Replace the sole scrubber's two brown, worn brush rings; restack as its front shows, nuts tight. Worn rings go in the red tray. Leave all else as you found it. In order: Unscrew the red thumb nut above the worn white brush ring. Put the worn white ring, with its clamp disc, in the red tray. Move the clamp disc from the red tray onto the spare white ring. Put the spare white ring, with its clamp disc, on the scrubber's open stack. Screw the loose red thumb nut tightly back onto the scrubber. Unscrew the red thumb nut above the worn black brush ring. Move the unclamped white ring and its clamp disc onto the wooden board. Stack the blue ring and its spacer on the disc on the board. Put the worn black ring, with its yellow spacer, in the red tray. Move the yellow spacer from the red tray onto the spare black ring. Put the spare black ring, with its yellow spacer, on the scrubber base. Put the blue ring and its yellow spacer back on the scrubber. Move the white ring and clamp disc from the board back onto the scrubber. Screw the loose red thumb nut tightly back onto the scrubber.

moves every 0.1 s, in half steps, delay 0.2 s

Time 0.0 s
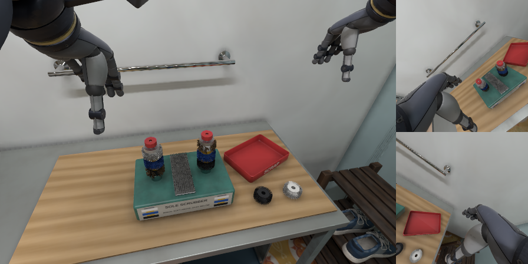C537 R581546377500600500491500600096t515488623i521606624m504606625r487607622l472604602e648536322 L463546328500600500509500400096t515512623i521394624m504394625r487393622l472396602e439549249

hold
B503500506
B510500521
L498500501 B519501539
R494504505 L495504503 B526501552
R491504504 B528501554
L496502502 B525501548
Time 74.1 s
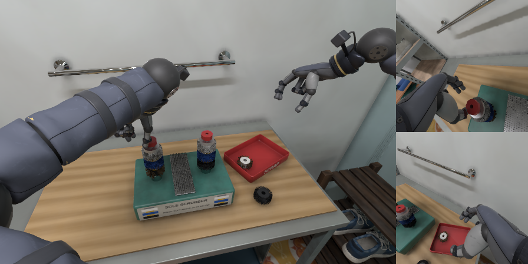C537 R566575387460590483460500592065t515507624i524586625m507586625r490540566l479539559e665562343 L462589359500600500587500451042t506480623i524423625m506423625r490459566l479461559e444546276

R504502503 L504502536t514500501
R499502503 L489502532t515493501
L474502519t510488501
L468502507t506486500
L470500493t501487500
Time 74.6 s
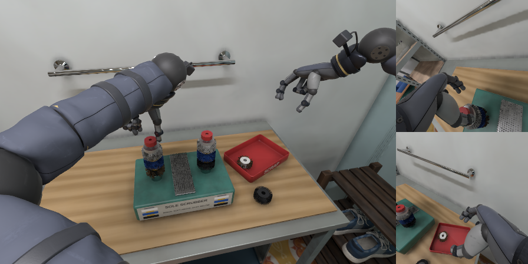C537 R567575387460590483461500592065t515507624i524586625m507586625r490540566l479539559e665562342 L464589367500600500587500450056t518494624i524423625m506423625r490459566l479461559e447545282

L472500480t497489499
L481500471
L495502467t493499500
L510502471t491503501
R502500499 L522502476t491506501e498490492
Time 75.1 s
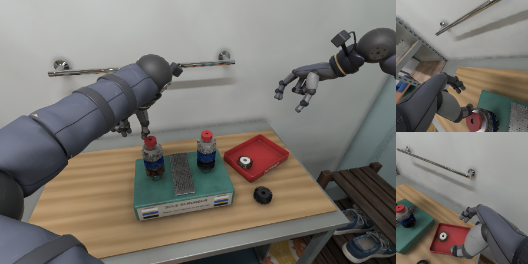C537 R567575387460590483461500592065t515507624i524586625m507586625r490540566l479539559e665562343 L457588363500600500587500451038t523476623i524423625m506423625r490459566l479461559e444547278

L529502486t493510501e503490501
L535500498t496512501
L533500513t500513501
L528500522t505512501
L521500521t510508502
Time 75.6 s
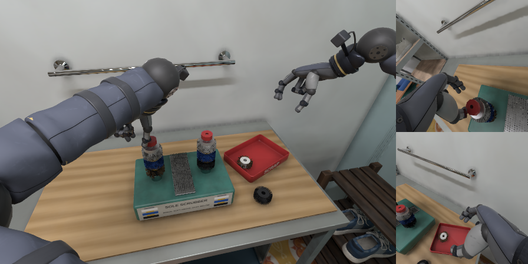C537 R566575387460590483460500592065t515507624i524586625m507586625r490540566l479539559e665562343 L461589359500600500587500451039t508477623i524423625m506423625r490459566l479461559e444545276

R504502503 Lt514502502
Lt513496501
Lt508494500
Lt504493500
Lt501493500
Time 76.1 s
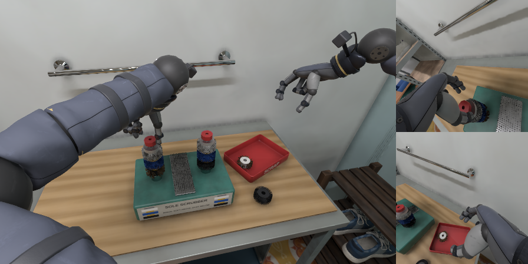C537 R567575387460590483461500592065t515507624i524586625m507586625r490540566l479539559e665562342 L466589363500600500587500450053t517491625i524423625m506423625r490459566l479461559e446545280

Lt498492500
R498500501 Lt497492499
Lt496492499
Lt495491499
L493502508t494491499
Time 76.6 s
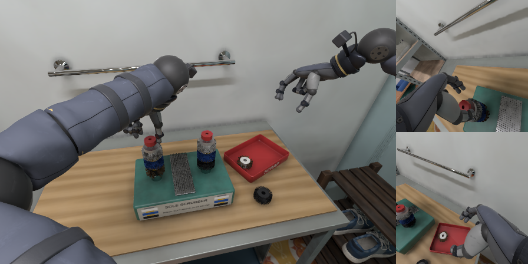C537 R567575387460590483461500592065t515507624i524586625m507586625r490540566l479539559e665562342 L466589363500600500587500450050t520488625i524423625m506423625r490459566l479461559e446545280

L490502520t494490499
R498500501 L481500525t493490499
L473500518t493490499
L469500504t492494499
L469500491
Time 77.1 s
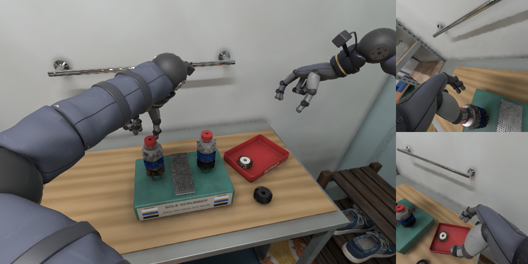C537 R567575387460590483461500592065t515507624i524586625m507586625r490540566l479539559e665562342 L464589367500600500587500451042t518480624i524423625m506423625r490459566l479461559e447545283

L475500481t495503500
L486500476t498505501
L496498473t502507501
L504498471t504506501
L517500476
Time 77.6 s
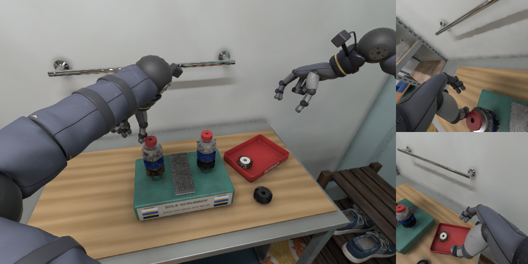C537 R567575387460590483460500592065t515507624i524586625m507586625r490540566l479539559e665562343 L458589363500600500587500451041t511479624i524423625m506423625r490459566l479461559e444547278

L528500484t504504500e502492499
L544500494t504504500e511488513
L557502503e518490527
L543502506t504500500
L519502502t501499500
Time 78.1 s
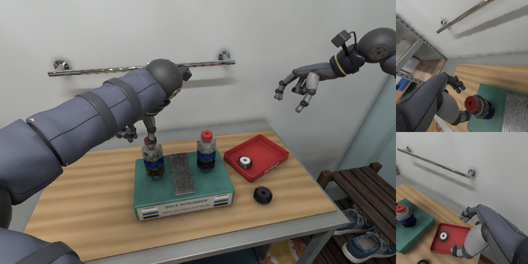C537 R567575387460590483461500592065t515507624i524586625m507586625r490540566l479539559e665562343 L465589358500600500587500450048t514486624i524423625m506423625r490459566l479461559e444546276

Lt499498500
hold
hold
hold
hold
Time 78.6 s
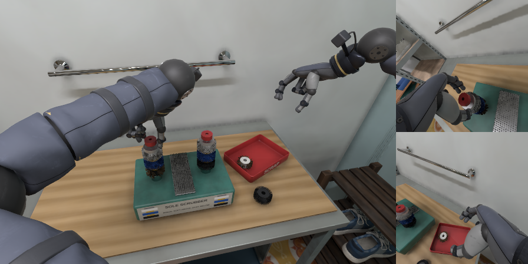C537 R567575387460590483461500592065t515507624i524586625m507586625r490540566l479539559e665562342 L469589359500600500587500450046t516484624i524423625m506423625r490459566l479461559e445545279

hold
Lt500498500i500502500m500503500
Lt500489500i500511500m500511500
L500500500t500488500i500512500m500512500
Lt500489500i500512500m500512500
Lt500498500i500506500m500506500
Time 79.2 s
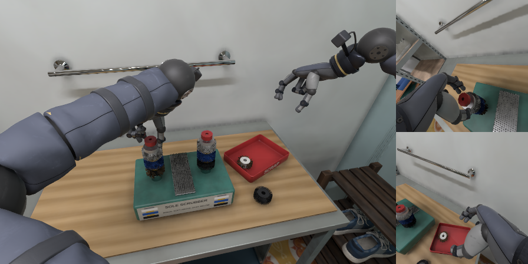C537 R567575387460590483461500592065t515507624i524586625m507586625r490540566l479539559e665562342 L469589359500600500587500450040t515481624i524426625m506426626r490459566l479461559e445545279

Lt500498499i500502499m500502499
Lt500491497i499503498m500503497r500500498l500500498
Lt501485496i499505498m500505497r500500497
Ll501500497
Lt501486497i499507499m500507498r500500497
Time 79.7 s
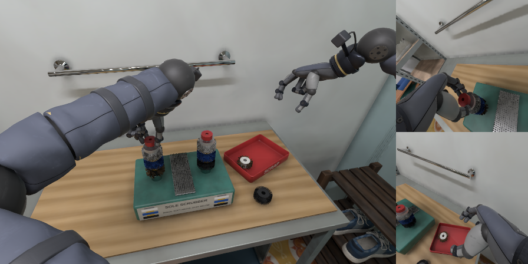C537 R567575387460590483461500592065t515507624i524586625m507586625r490540566l479539559e665562342 L469589359500600500587500450026t515476624i524434625m506434625r490459565l479461559e445545279

Lr500500497l501499498
Li499507498l500500498
Lr499500497l500500498
hold
Lr500499497l500499498
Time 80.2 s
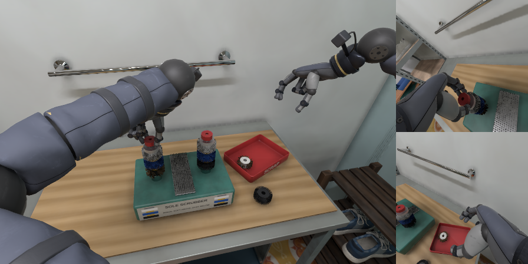C537 R567575387460590483461500592065t515507624i524586625m507586625r490540566l479539559e665562342 L469589359500600500587500450025t515474624i524434626m506434625r491460561l479460555e445545279

hold
hold
L500496500r500499498l500499498
L500492500
L500490500
L500488500t502486497r499499499
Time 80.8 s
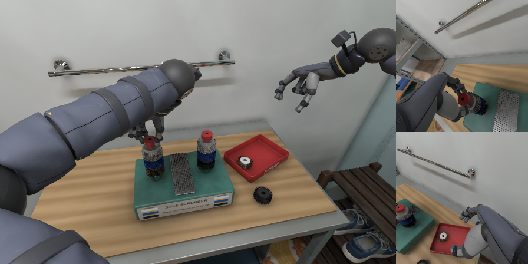C537 R567575387460590483461500592065t515507624i524586625m507586625r490540566l479539559e665562342 L469589359500600500587500450025t515474624i524434625m506434625r490459557l479459552e445545279

L500488500
L500488500
L499488498
L499488498
L500492500
